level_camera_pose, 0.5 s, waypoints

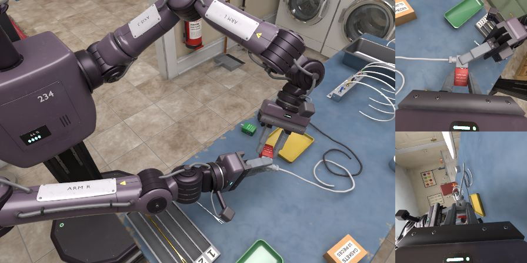R 154 537 366, 90 22 37, -26 96 6, 20. L 168 531 405, -32 85 -42, -95 -26 19, 30. Camera 642, -1 75 67, 100 2 0
R538634341590522537474596506020 L542633351468585458405474519030

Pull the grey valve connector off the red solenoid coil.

R537635333591522535474596506000 L543632353468585459405473518000
